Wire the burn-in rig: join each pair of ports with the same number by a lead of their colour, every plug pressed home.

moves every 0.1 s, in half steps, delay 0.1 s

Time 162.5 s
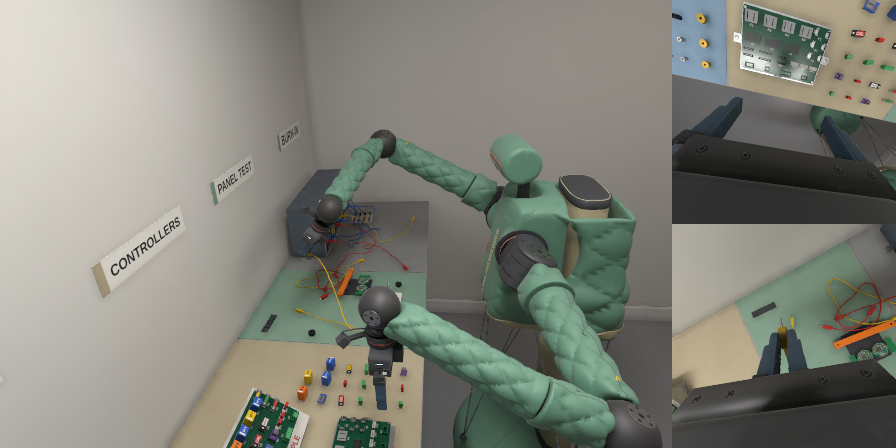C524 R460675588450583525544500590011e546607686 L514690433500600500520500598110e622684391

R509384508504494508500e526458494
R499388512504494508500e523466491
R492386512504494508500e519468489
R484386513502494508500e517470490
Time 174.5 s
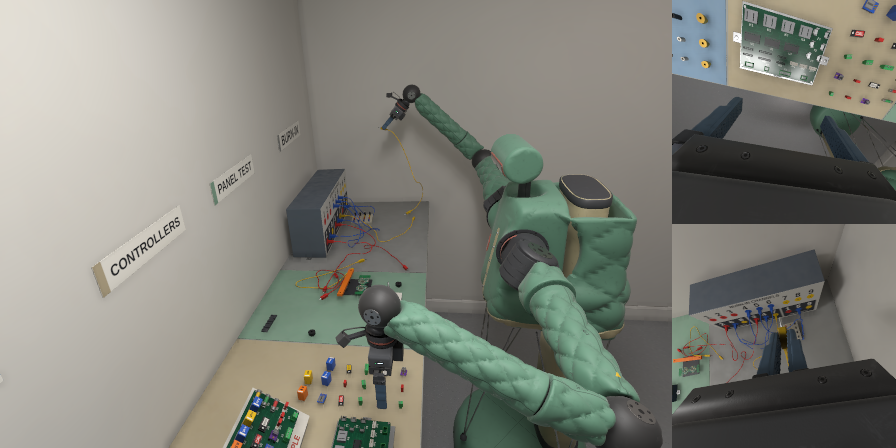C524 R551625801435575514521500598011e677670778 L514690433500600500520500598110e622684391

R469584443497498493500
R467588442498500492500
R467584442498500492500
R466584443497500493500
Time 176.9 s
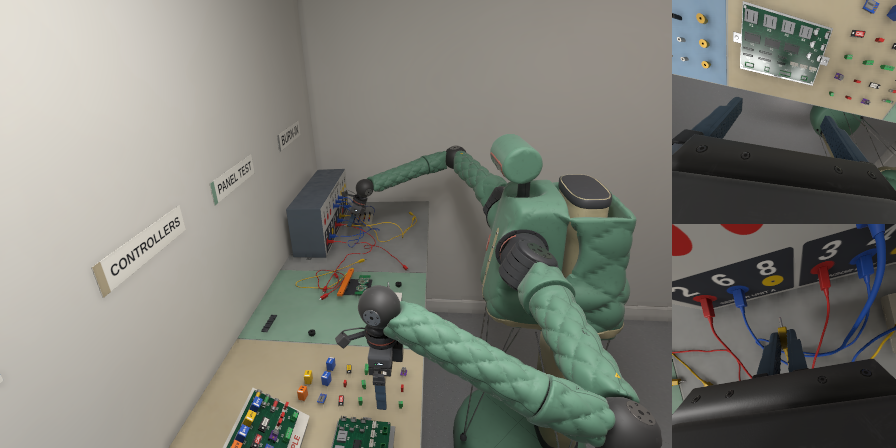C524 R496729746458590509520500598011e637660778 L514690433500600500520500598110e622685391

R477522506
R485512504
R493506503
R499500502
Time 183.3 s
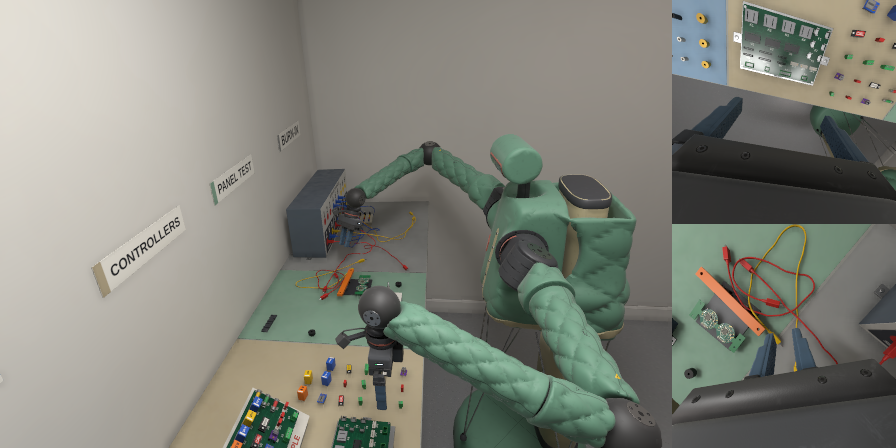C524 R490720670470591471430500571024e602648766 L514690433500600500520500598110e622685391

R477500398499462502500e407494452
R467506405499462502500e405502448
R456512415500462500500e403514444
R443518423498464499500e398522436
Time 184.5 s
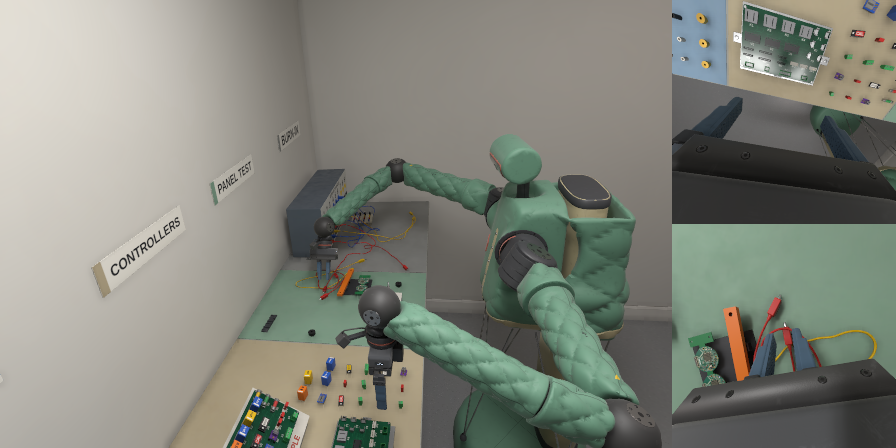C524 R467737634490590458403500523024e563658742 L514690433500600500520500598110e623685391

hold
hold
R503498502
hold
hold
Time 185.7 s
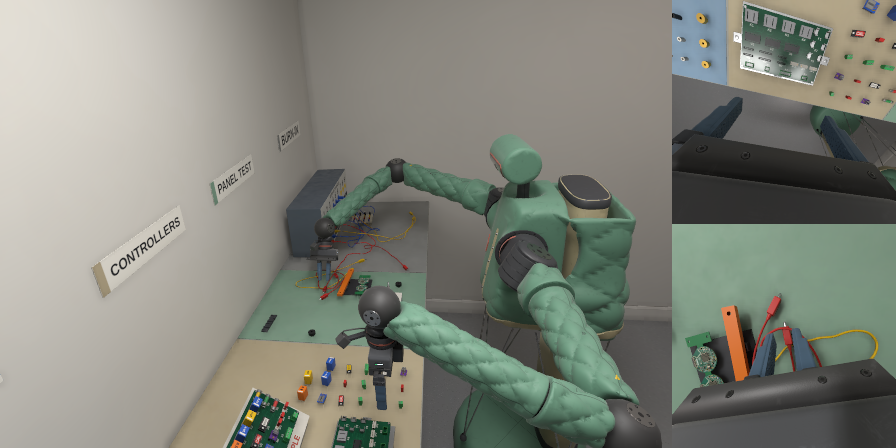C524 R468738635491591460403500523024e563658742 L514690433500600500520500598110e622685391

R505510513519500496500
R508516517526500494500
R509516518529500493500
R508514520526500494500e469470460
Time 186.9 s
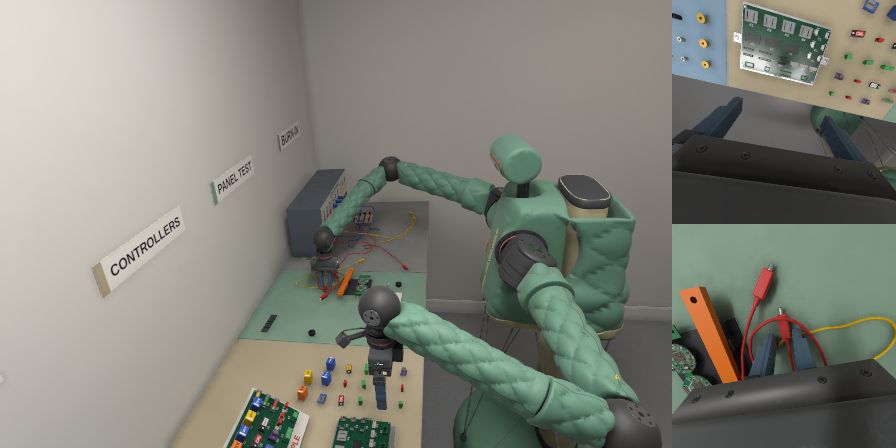C524 R469749637497599486403500523024e554653731 L514690433500600500520500598110e623685391

R496496478e477502473
R497496479497500501500e481502478
R499496487491500503500
R502500497482500505500
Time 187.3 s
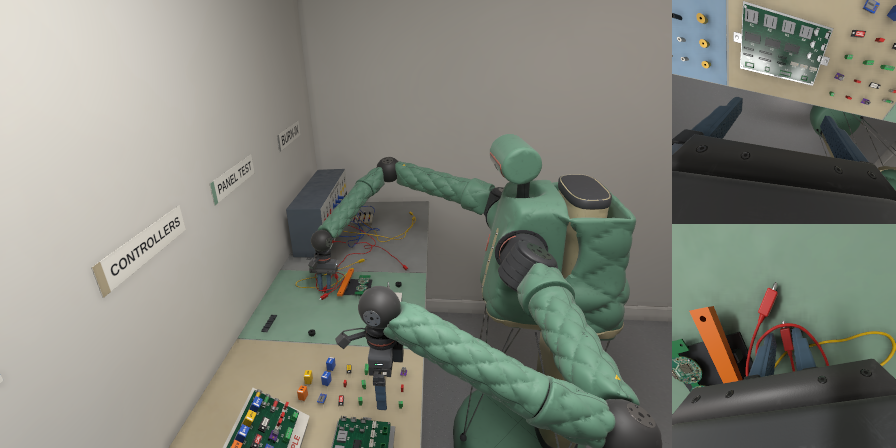C524 R468749632496599484403500523024e552653729 L514690433500600500520500598110e622684391

R504500505475500505500
R503496507471500507500
R502498504474500506500
R503498502479500505500
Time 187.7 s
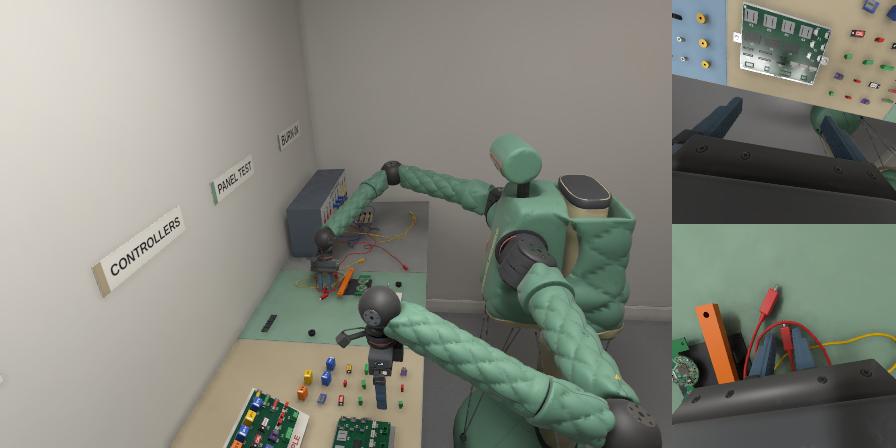C524 R468749633492594466403500523024e559661738 L514690433500600500520500598110e623684391

R503498502486500503500
R502496501491500503500
R502496501
hold
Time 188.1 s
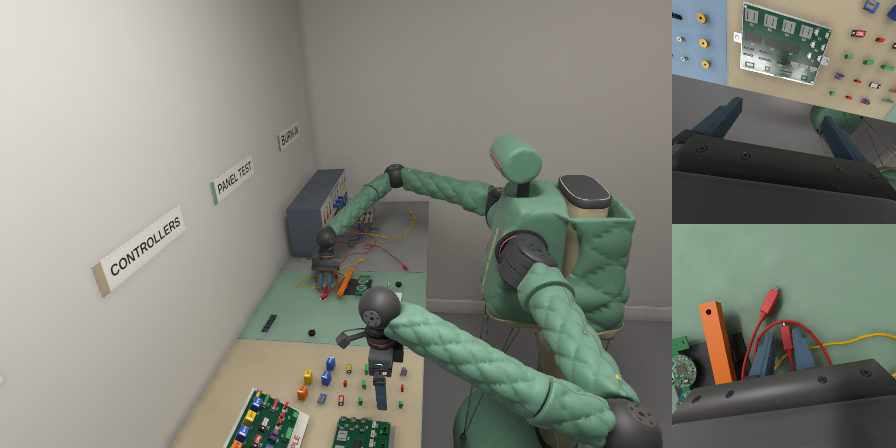C524 R468749633490591459403500523024e561665741 L514690433500600500520500598110e623684391

hold
R502498501500500500476
hold
hold
hold
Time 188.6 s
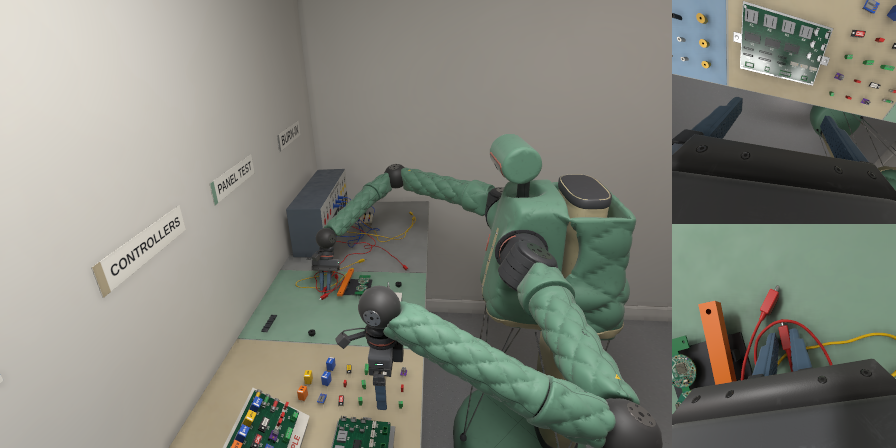C524 R468749633490591459403500524012e561665741 L514690433500600500520500598110e623684391

R503496502
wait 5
R501498498
Re491500492
R502496501
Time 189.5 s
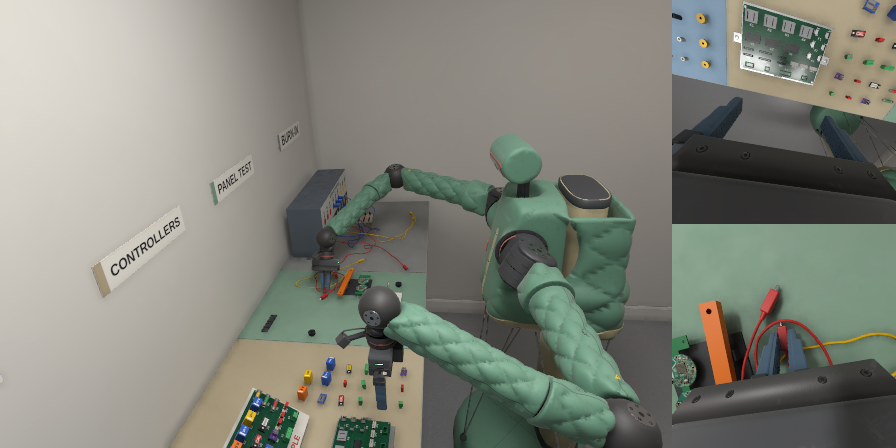C524 R468749633490591459403500523012e561665741 L514690433500600500520500598110e623684391

hold
hold
R504488512
R508476524500502500500
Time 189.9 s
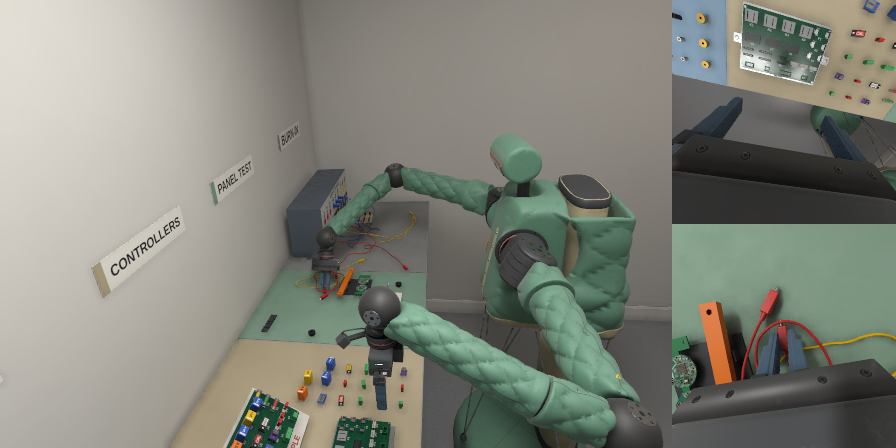C524 R468749633490591459403500523012e562664741 L514690433500600500520500598110e623684391

R513456535500506500500
R516440537500512500500e527472521
R516420537500520500500e531458521
R515408534500526500500e536450522
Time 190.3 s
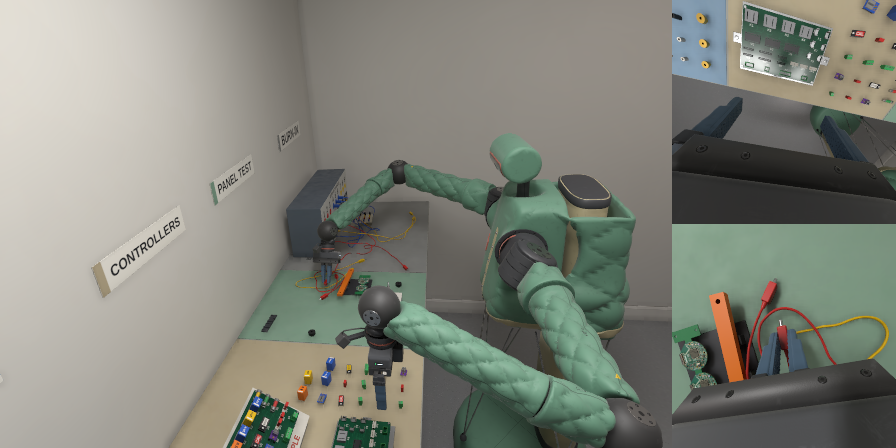C524 R470739640487591460405500530012e569658747 L514690433500600500520500598110e623685391

R515396534500532500500e539446521
R518392534500534500500e538442516
R521390533498534499500e539442514
R522390539498536499500e542444514
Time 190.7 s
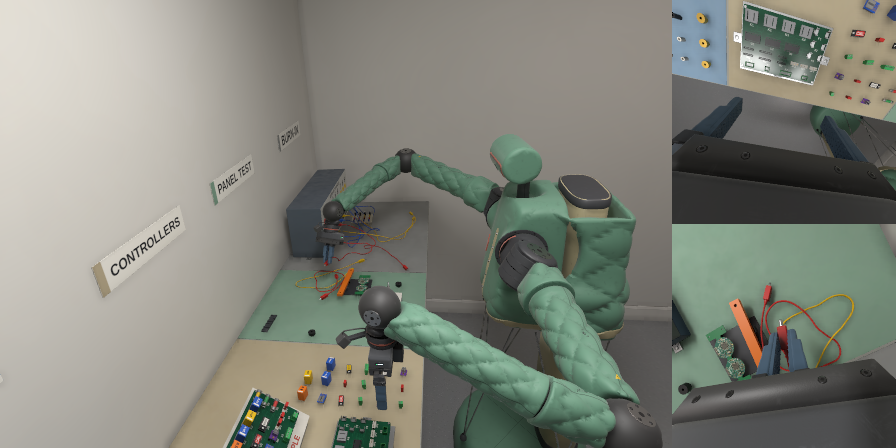C524 R473718647478591464414500551012e579645752 L514690433500600500520500598110e623685391

R530398549500536500500e550452519
R537410559500536500500e560462526
R544420574500538500500e571470531
R553434579500536500500e574482533
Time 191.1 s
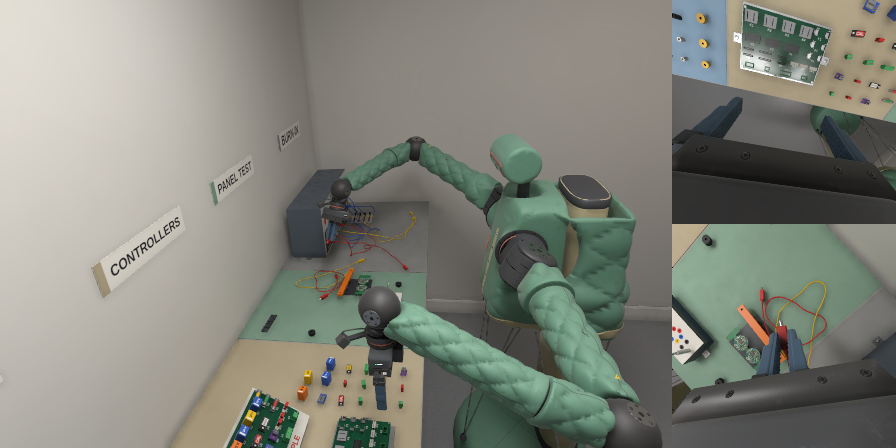C524 R480697658469590470431500572012e594636759 L514690433500600500520500598110e622685391

R555438586501536498500e580486535
R559442588501534498500e581490533
R557446587500534500500e579496529
R554448587500536500500
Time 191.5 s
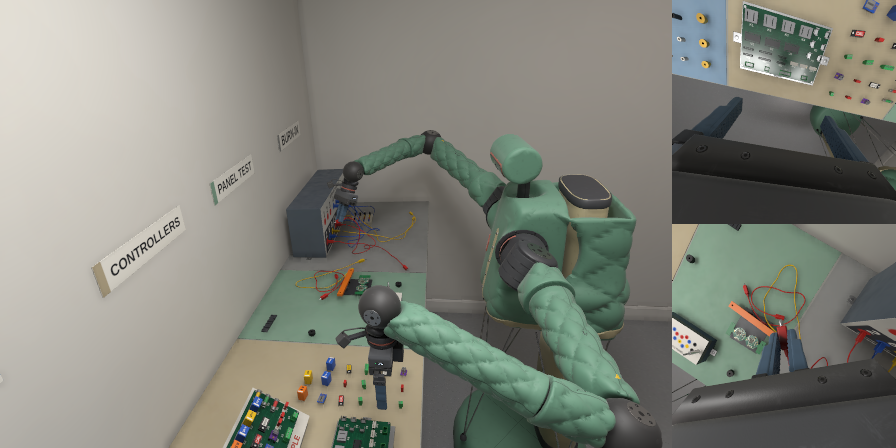C524 R492685676463590480452500588012e614634767 L514690433500600500520500598110e622685391

R547462595501536498500
R537482602501538498500e564518524
R519510604500540500500e550522519
R503534606500538500500e533528515
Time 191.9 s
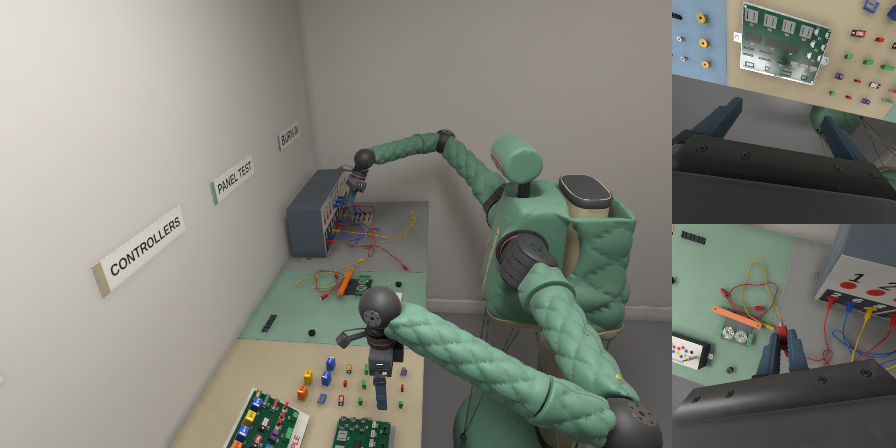C524 R500679696459591490478500597012e629638772 L514690433500600500520500598110e622684391

R492550605500536500500e523530513
R487558602500536500500
R485556594502534501500
R483556585502530501500
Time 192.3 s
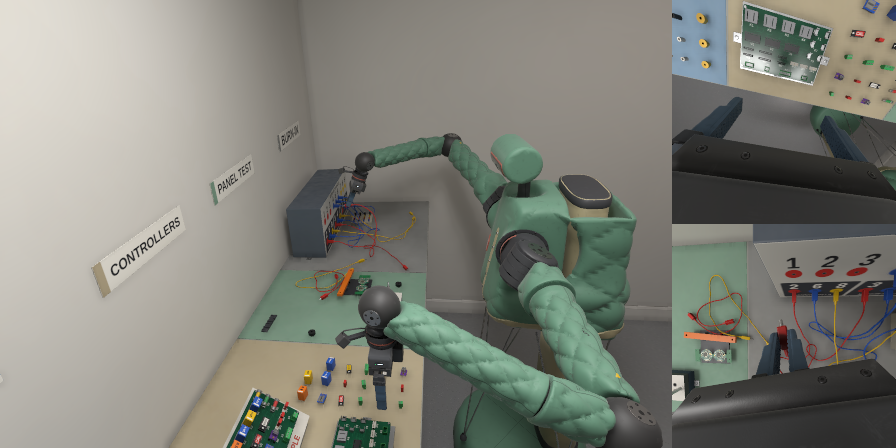C524 R498690717458591501505501600012e634645775 L514690433500600500520500598110e622684391

R479554570502522501500e486514500
R474552553500516500500e478504497
R470544530
R472540517500504500500
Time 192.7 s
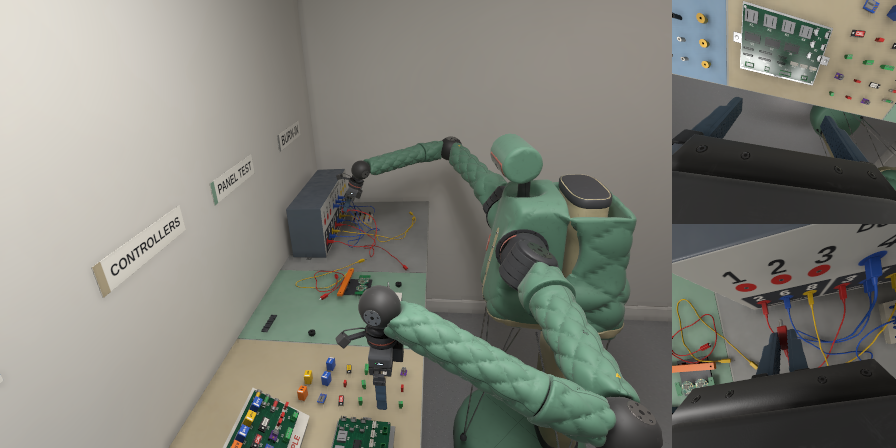C524 R493701731459591508519500598012e631647775 L514690433500600500520500598110e622684391

R479528510
R485516504
hold
R502500501
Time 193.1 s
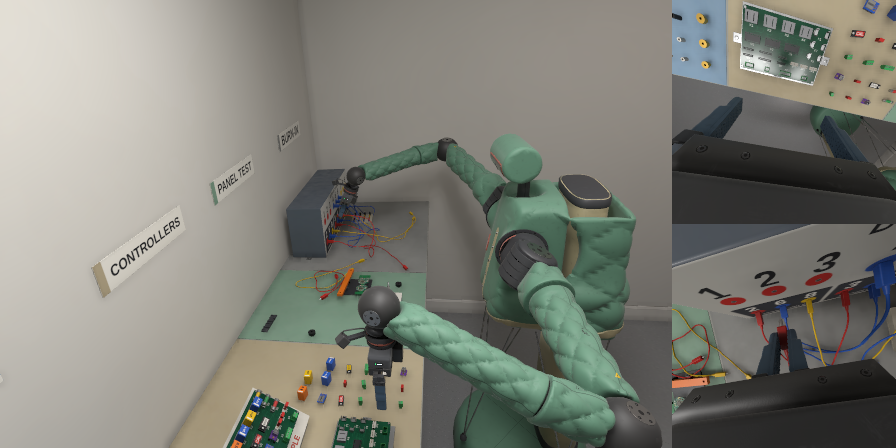C524 R488707732459591508520500598012e628648774 L514690433500600500520500598110e622684391

hold
hold
hold
R492498504
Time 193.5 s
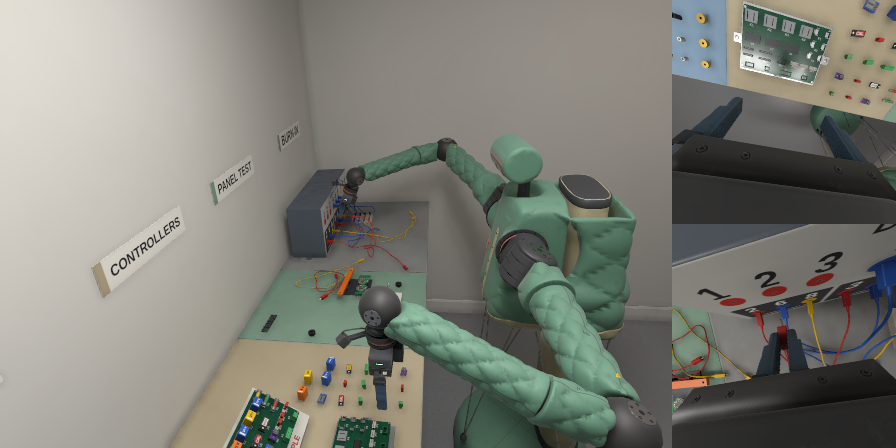C524 R488707732459591508520500598012e628648774 L514690433500600500520500598110e622684391

R481498507
R471498507
R468498508e463486487
R475498505
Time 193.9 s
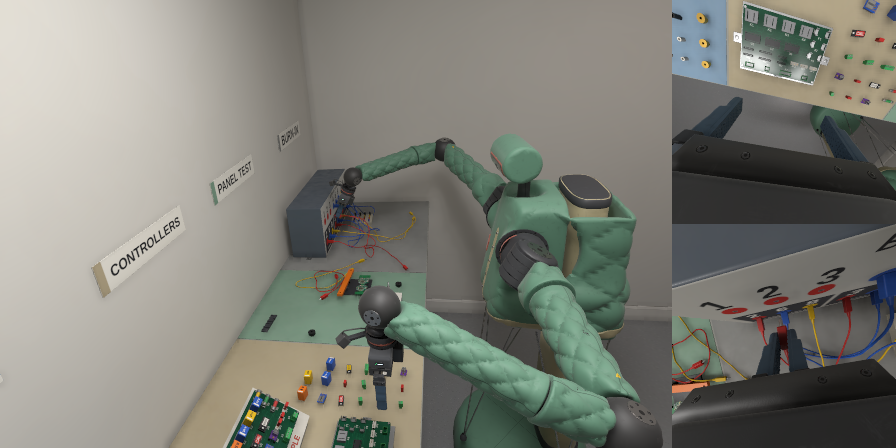C524 R483708733459591508520500598012e623646773 L514690433500600500520500598110e622684391

R485498504
R492498504
R494498506
R492498504
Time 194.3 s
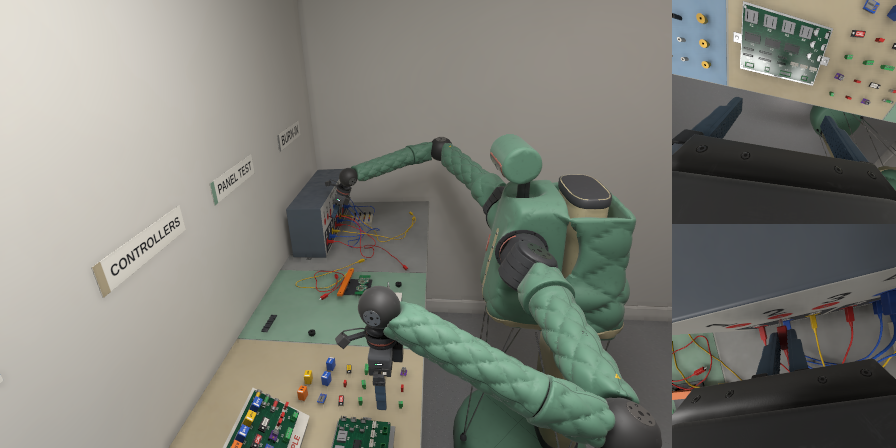C524 R479708734459591508520500598012e621646772 L514690433500600500520500598110e622685391

R493498503
R496496502
hold
R499496502501500503500
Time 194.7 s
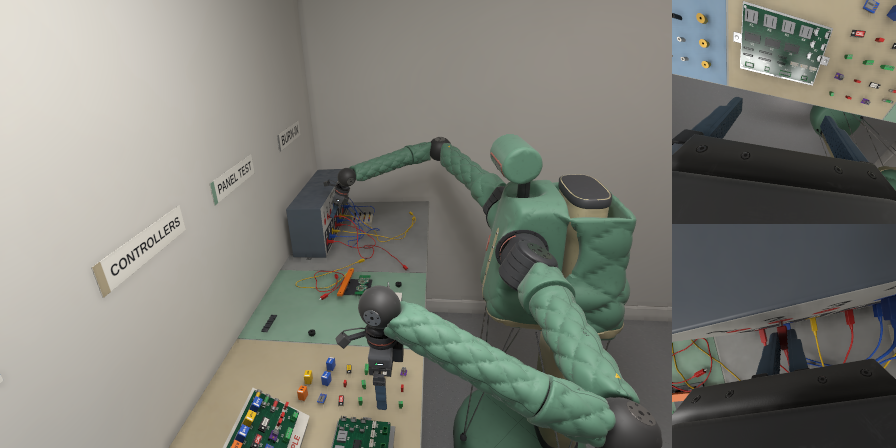C524 R478708734459591508520500598012e619645772 L514690433500600500520500598110e622685391

hold
hold
R493498503501500503500
R488500504501500506500
R482502505502500508500
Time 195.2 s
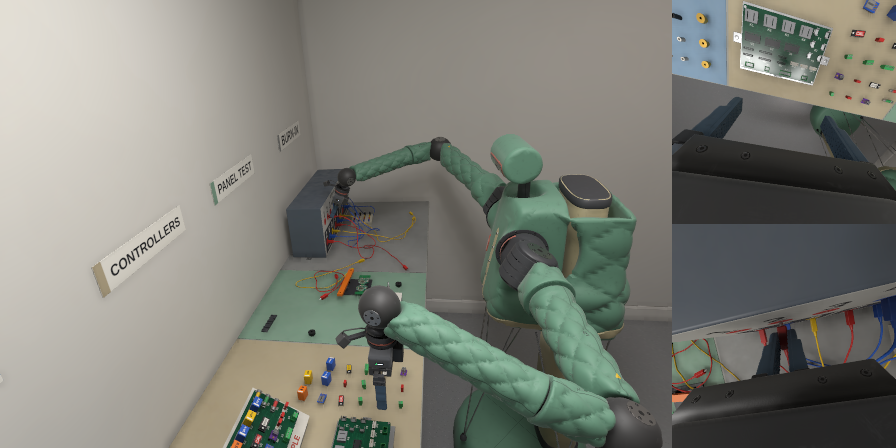C524 R477708734459591509521500598012e619645771 L514690433500600500520500598110e622685391

R479502505502500508500
hold
hold
R496500502499500502500
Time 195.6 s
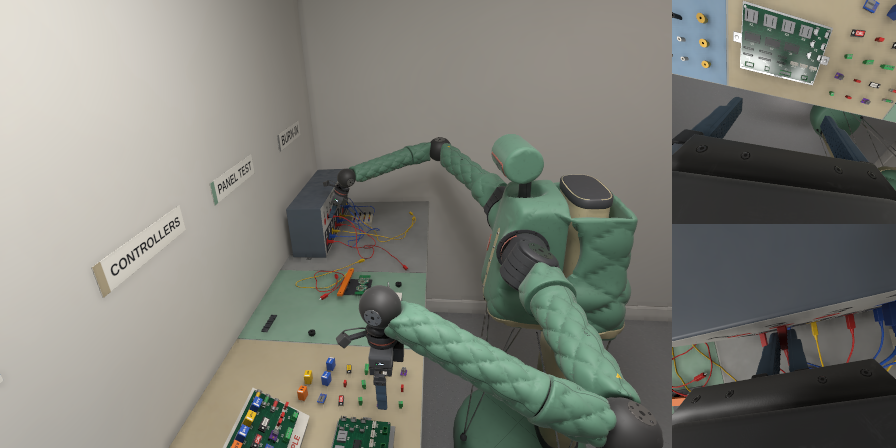C524 R476708735457590509520500598012e618646771 L514690433500600500520500598110e622684391

R506498502499500497500
R507496500
hold
hold
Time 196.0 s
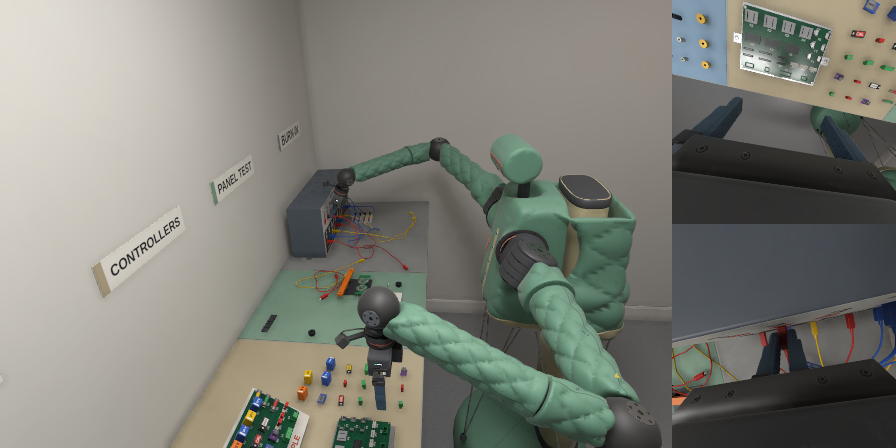C524 R476708735458590509520500598012e619646772 L514690433500600500520500598110e622685391

hold
R506498499498500499512
hold
hold
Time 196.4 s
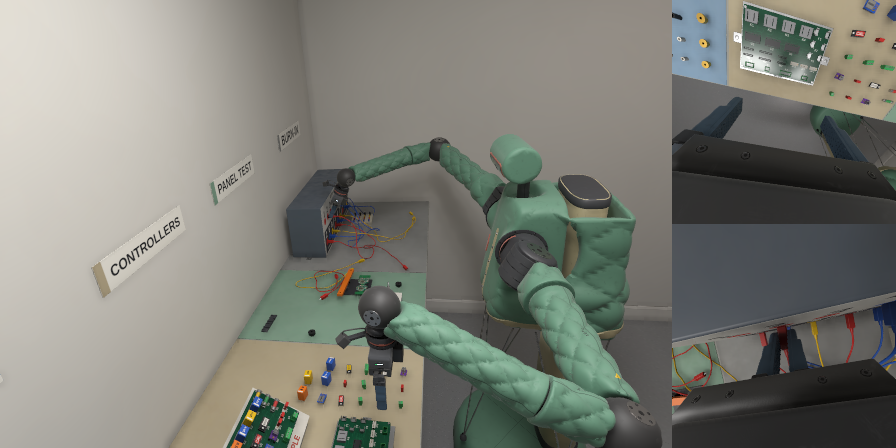C524 R476708735458590509521500598014e619646772 L514690433500600500520500598110e623685391

hold
R502494501
R507484500e495490497
R517470497500498500500e506488499
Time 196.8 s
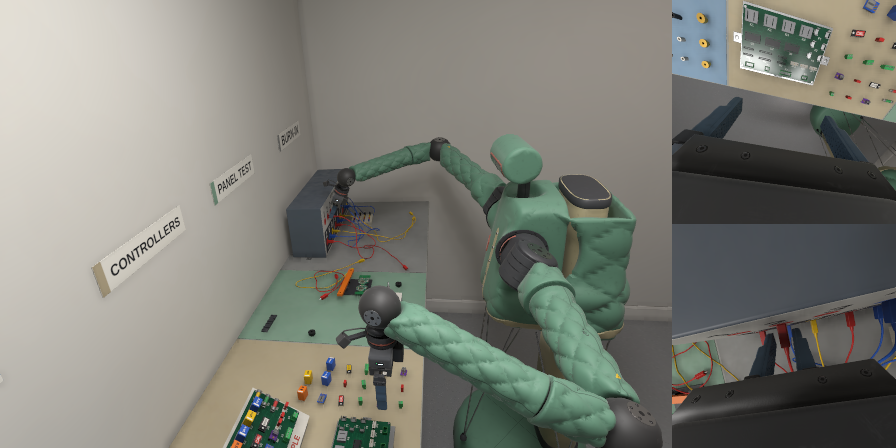C524 R477707734459591509521500598024e619645772 L514690433500600500520500598110e622685391

R533458486500490500500e521492505
R548458475500482500500e530500509
R554472467500472500500e534510511
R554498459500464500500e531518511
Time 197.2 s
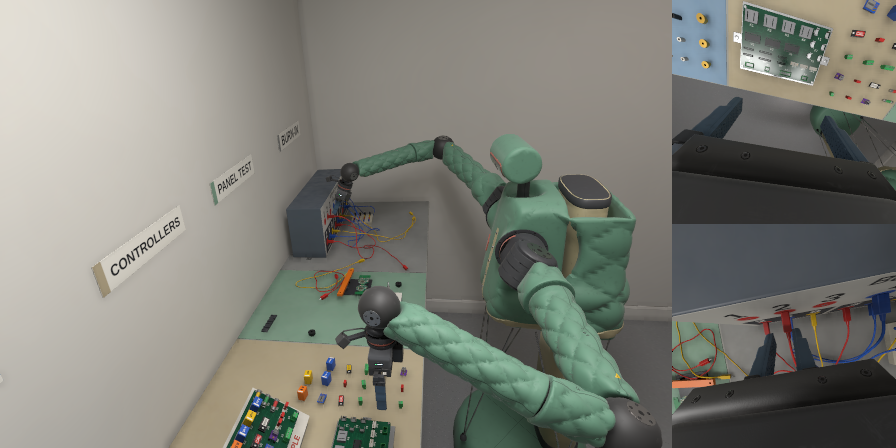C524 R484700730458590505511500599024e627645774 L514690433500600500520500598110e623684391

R551514457500462500500e525522510
R549516456500462500500e523520508
R547518455498462499500e522518507
R549516456498460499500e522518507
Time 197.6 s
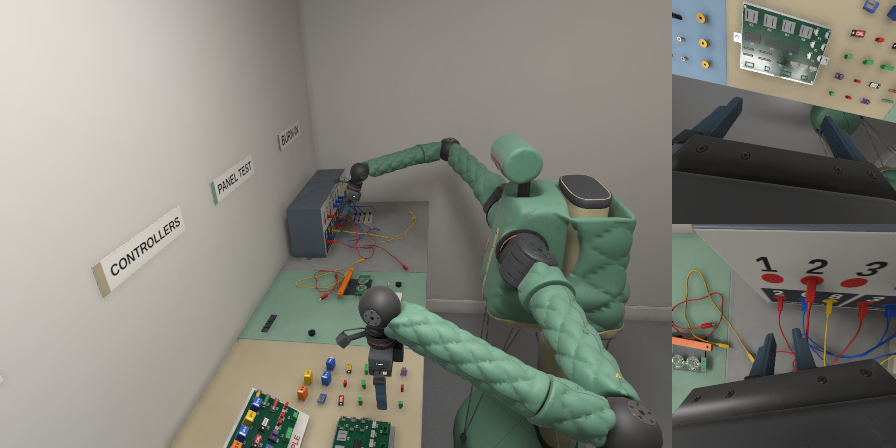C524 R494702721458590494484499599024e634650776 L514690433500600500520500598110e622684391

R552516455498460499500e522518507
R552516455500460500500e520514506
R551516457500462500500
R550516454498460499500
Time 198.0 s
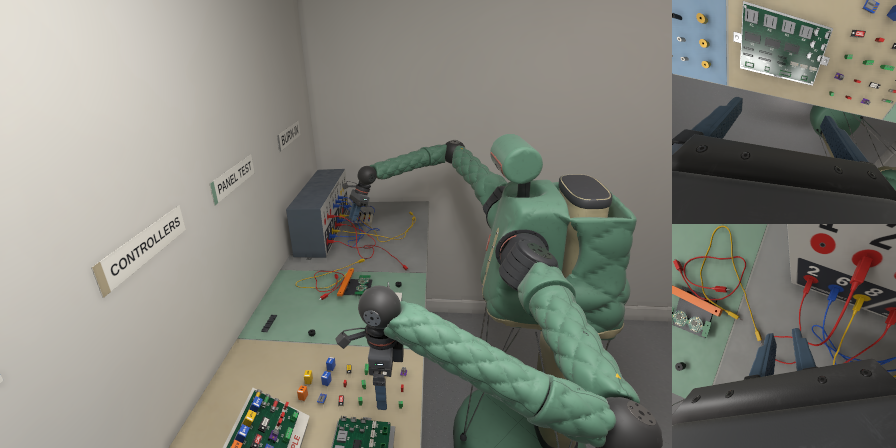C524 R505706711462591482456499590024e640653777 L514690433500600500520500598110e622685391

R552518455498460499500
R552516455500460500500
R551516457500462500500
R554516457498462499500
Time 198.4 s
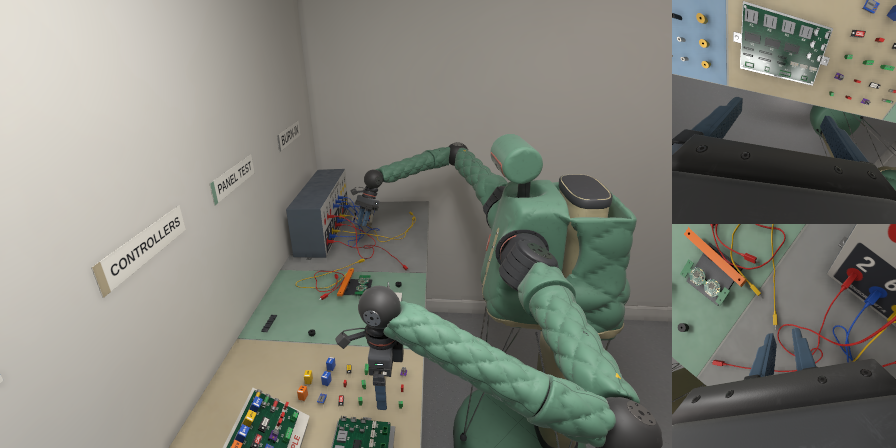C524 R515710701469591472432500573024e643657778 L514690433500600500520500598110e622684391

R552516458498462499500e506502502
R552516458500460500500
R552514458500460500500
R552516458498462499500
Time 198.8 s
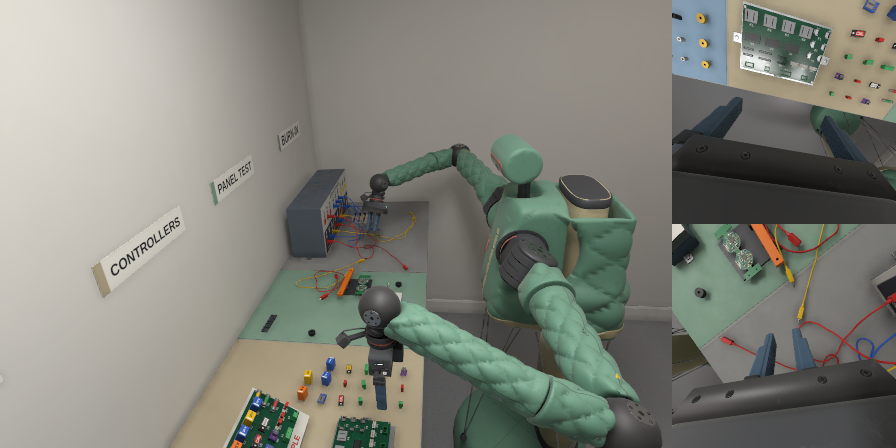C524 R526714692478591464414500551024e645659779 L514690433500600500520500598110e622685391

R552516458498462499500
R551516460500462500500
R554516459500460500500
R554516459500460500500e484498499
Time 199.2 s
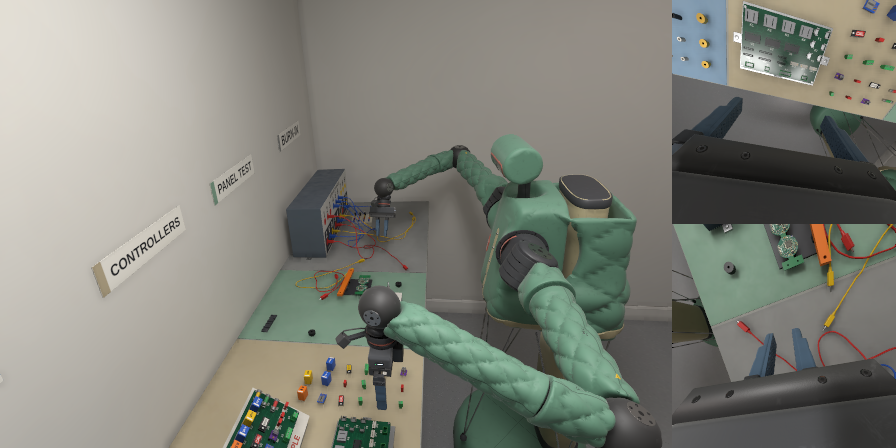C524 R536718683489591459403500525024e645660779 L514690433500600500520500598110e622685391

R553516461498462499500e482494498
R551518460498462499500e479492498
R553520461500460500500
R552522463500462500500
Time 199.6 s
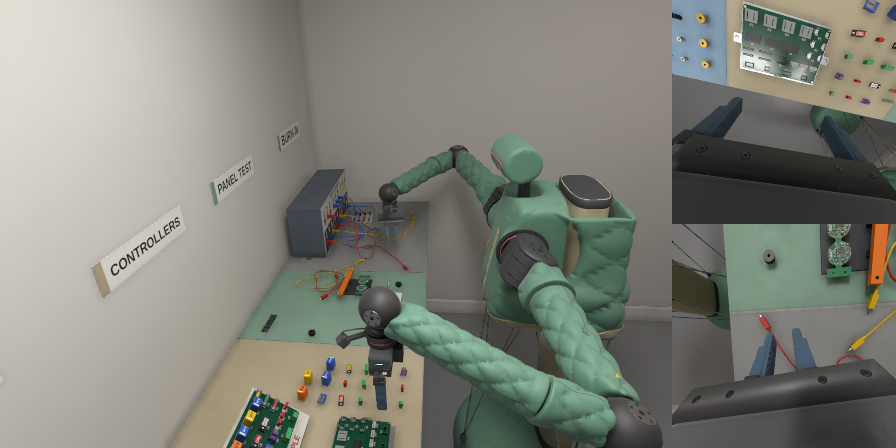C524 R547722674502591458400500496024e642660778 L514690433500600500520500598110e622685391

R551532464500464500500
R543540469500468500500
R532550478498478499500
R517552490498488499500e473504497
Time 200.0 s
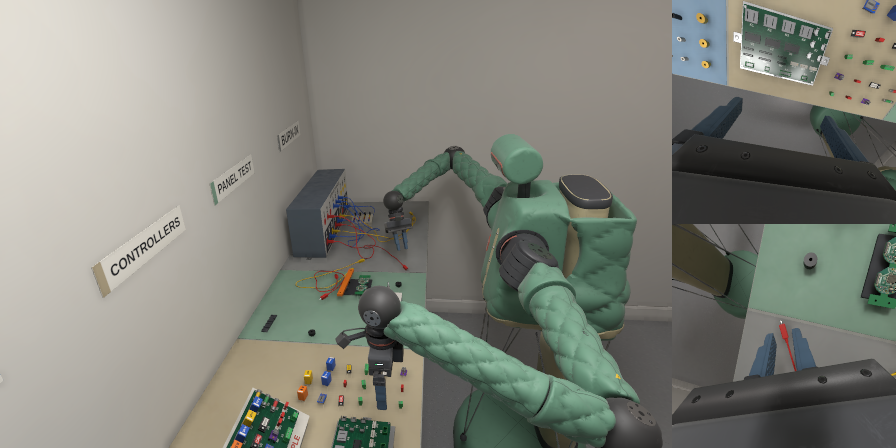C524 R557729666512591460404500471024e637661778 L514690433500600500520500598110e622685391

R508540498
R503524502
R502510501
hold
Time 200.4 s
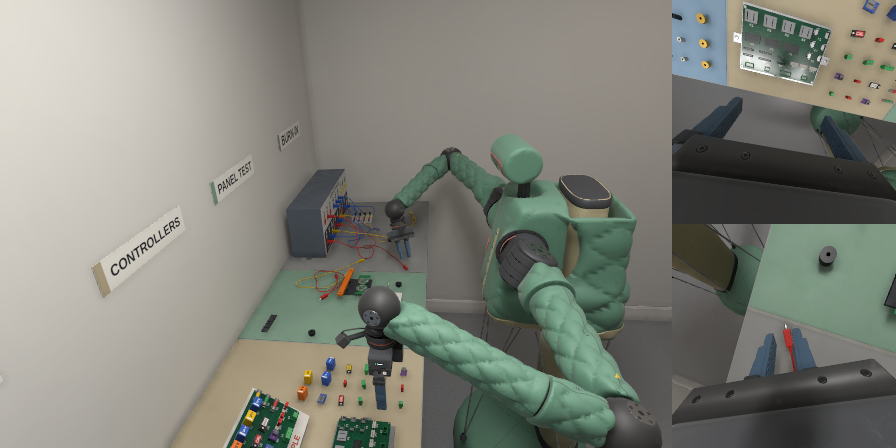C524 R558737666514590459405501468024e635662778 L514690433500600500520500598110e622684391

hold
hold
R501510503
R501524506500502500500
R501532506
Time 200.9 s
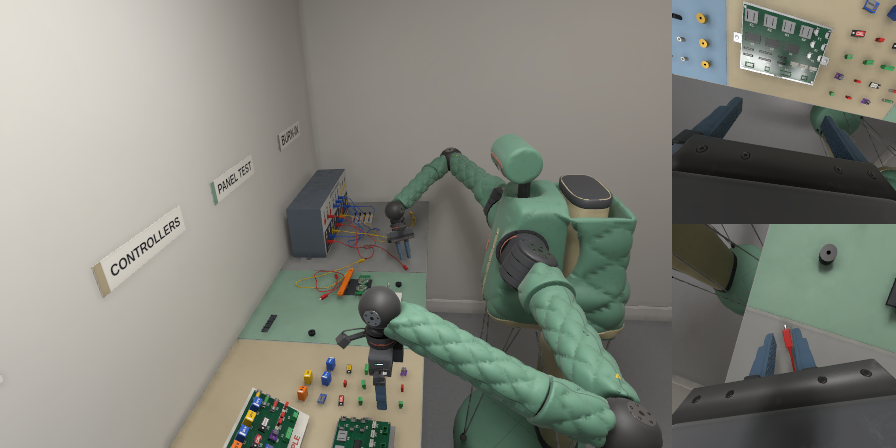C524 R558739666514590460405501469024e634663778 L514690433500600500520500598110e622684391

R499532504
R501530503
R501526503
R503520502
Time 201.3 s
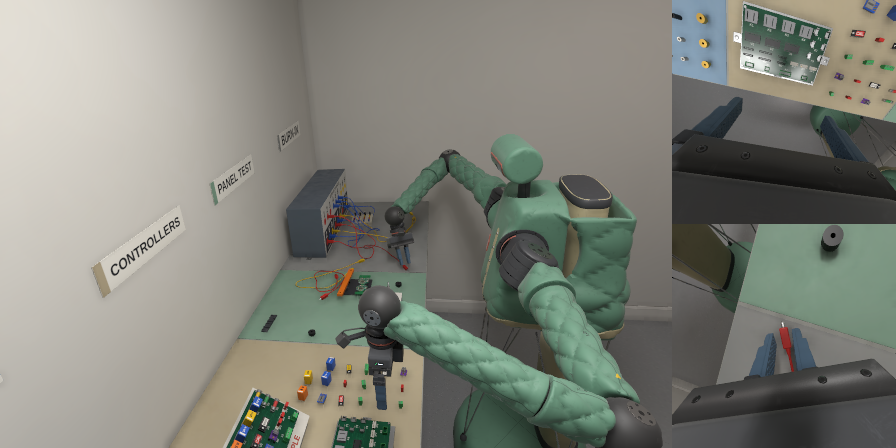C524 R557746666514590459405501469024e633665778 L514690433500600500520500598110e622684391

R502512501
R502506501
hold
hold
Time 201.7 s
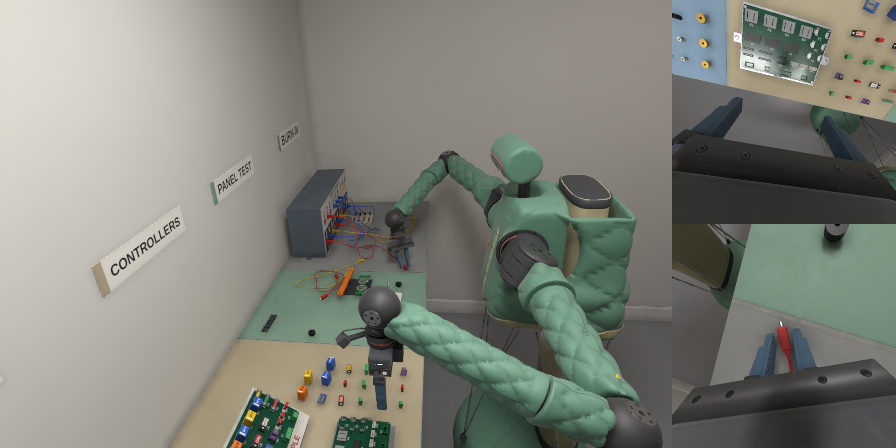C524 R557749666514590459405501469024e633666778 L514690433500600500520500598110e622684391

R502498501499500502476
hold
hold
hold
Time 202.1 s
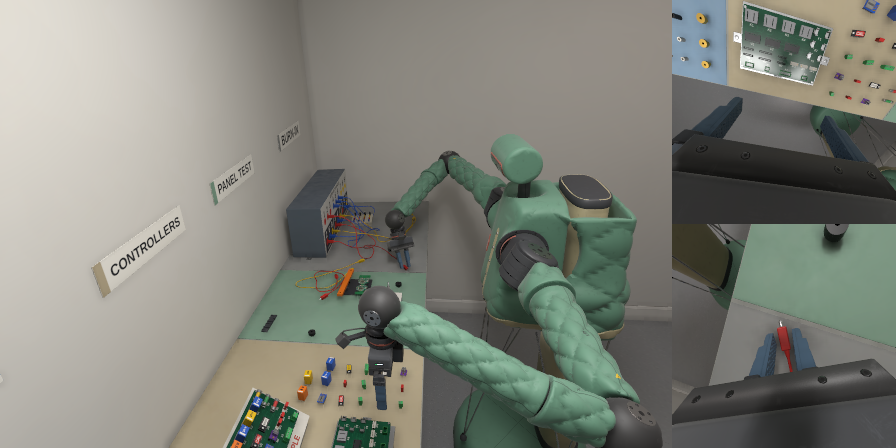C524 R557749666513590459405500469012e633666778 L514690433500600500520500598110e622684391

hold
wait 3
R503482502e493488496
R503462502502502501500
R501434503502504501500
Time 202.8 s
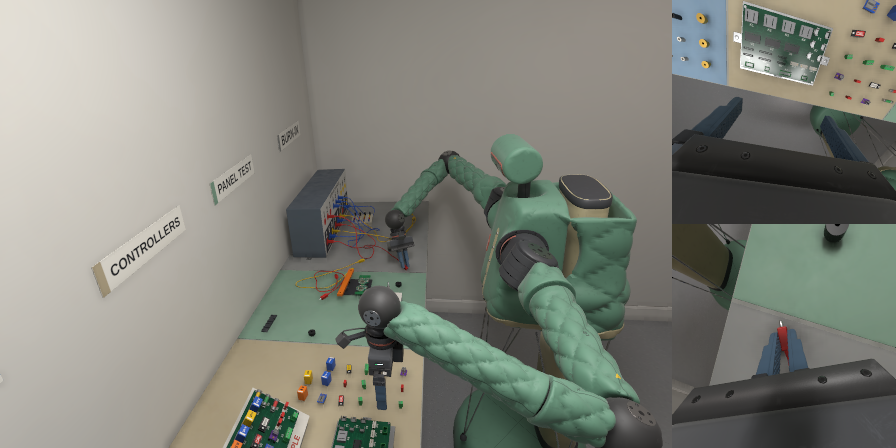C524 R557747666513590459405500470012e634664778 L514690433500600500520500598110e622685391

R498416506500508500500
R491406513498516499500e527482503
R484406520498526499500e532480502
R480416525500534500500
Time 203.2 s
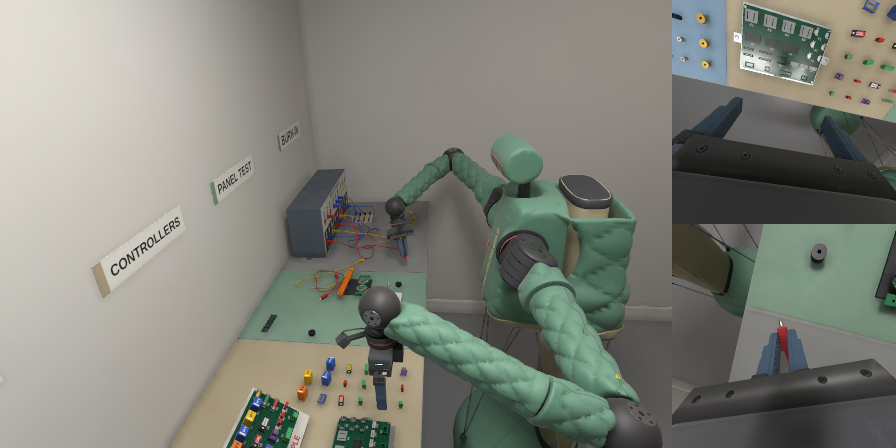C524 R556729668509590458402500478012e641660778 L514690433500600500520500598110e622684391

R479428527500538500500
R477432528500538500500
R477434530500538500500
R477436530500538500500
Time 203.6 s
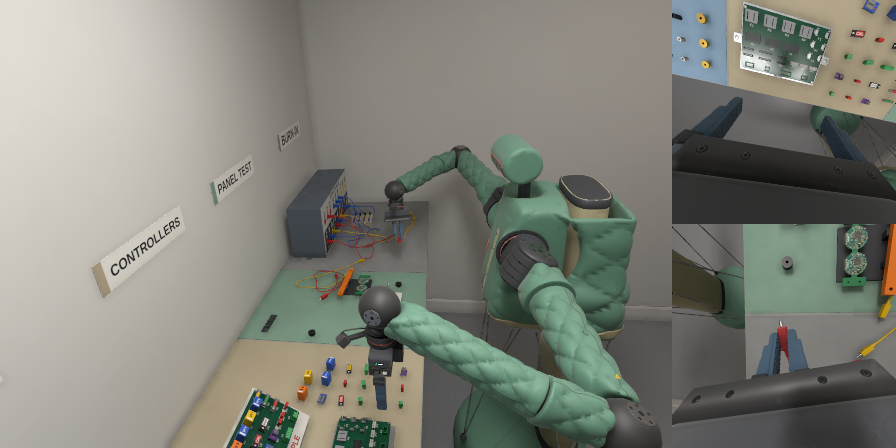C524 R551714674498591458400500506012e649661779 L514690433500600500520500598110e622685391

R477436530499540502500e522490500
R475444534499540502500
R471450539500538500500
R466464547500538500500
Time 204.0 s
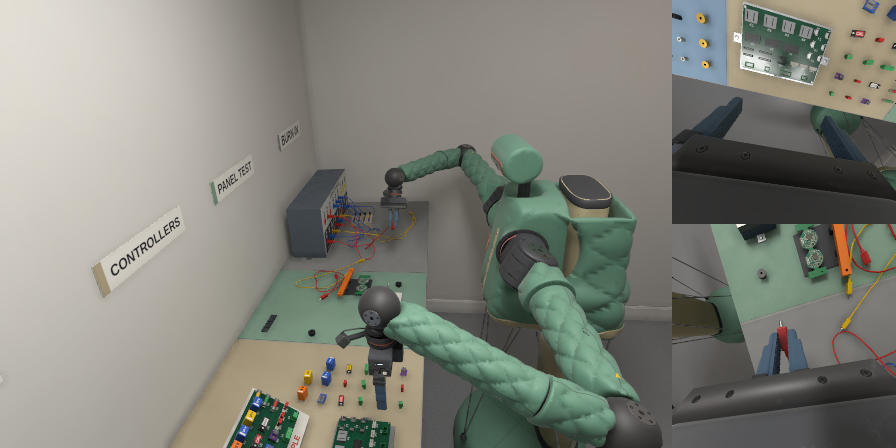C524 R545701680485590460406500534012e653660779 L514690433500600500520500598110e622684391

R463476552500538500500
R459486557500540500500
R459494561500540500500
R457498563499538502500
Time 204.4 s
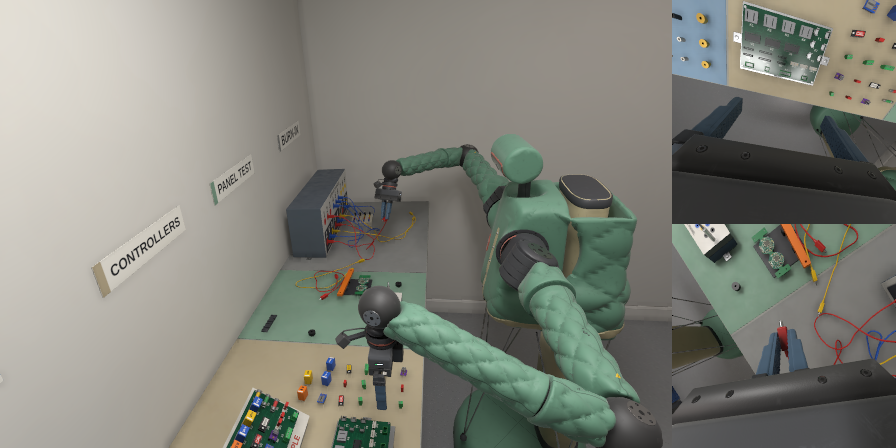C524 R536697691475590465420501559012e655661779 L514690433500600500520500598110e622684391

R457498563501538503500
R456498565502540501500
R457498563502538501500e491488499
R456498565500538500500
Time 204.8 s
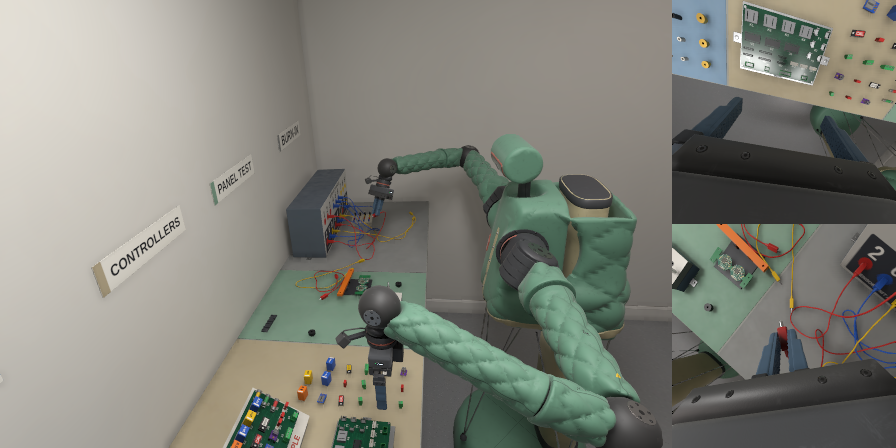C524 R527697705466590474439500580012e656661779 L514690433500600500520500598110e622684391

R456496565500540500500
R457500563500540500500
R459498564502538501500
R459498564502538501500
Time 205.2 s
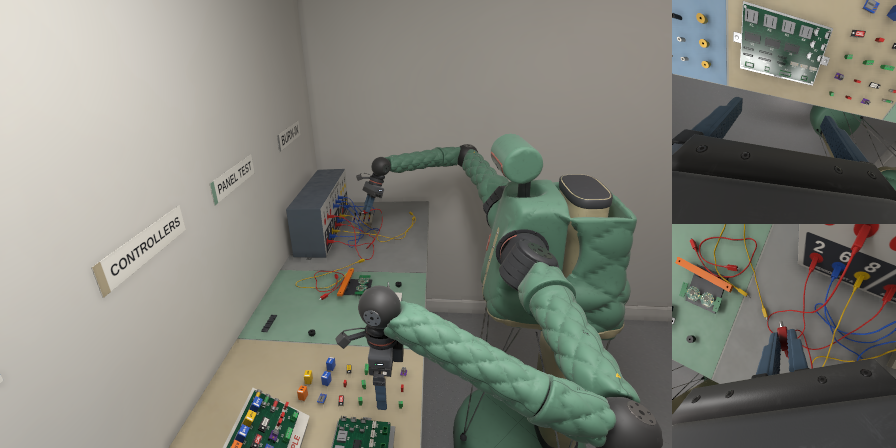C524 R517697718460590484465501594012e653659779 L514690433500600500520500598110e622684391

R459498564502538501500
R459498564502538501500e473480497
R458498566501540503500
R459500564499538502500
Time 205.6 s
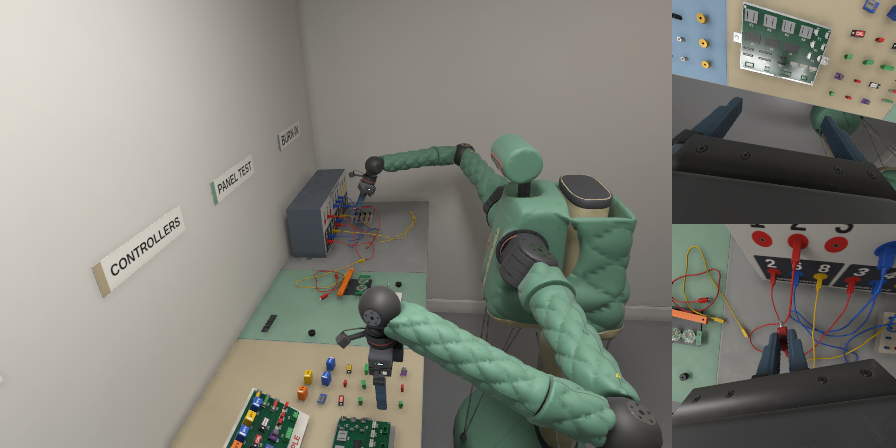C524 R508697732457590496492500600012e649656779 L514690433500600500520500598110e622685391

R457508560500536500500
R454518554502530501500
R453528541502522501500
R460534526500514500500e452486492
